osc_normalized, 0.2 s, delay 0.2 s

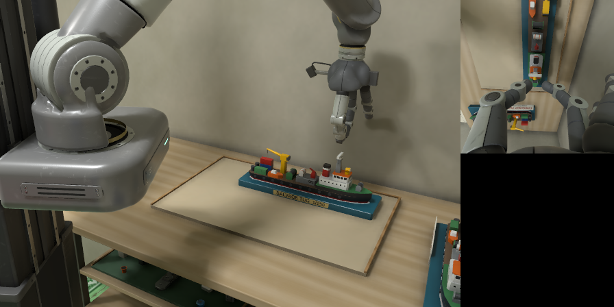R 540 385 198, 1 -1 -100, 43 90 -1, 18, tips 0 -22 176, 30 124 157, 0 19 178, -30 125 157. Base. Camera 332 -660 567, -6 92 -39, 100 7 1

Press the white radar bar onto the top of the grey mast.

[-0.025, -0.002, 0.079, 0.000, 0.000, 0.000, 0.53, 0.000, -0.081, -0.002, 0.000, 0.000, 0.000, 0.000, 0.079, -0.003, 0.000, 0.000, 0.000, 0.000, 0.000, 0.000]
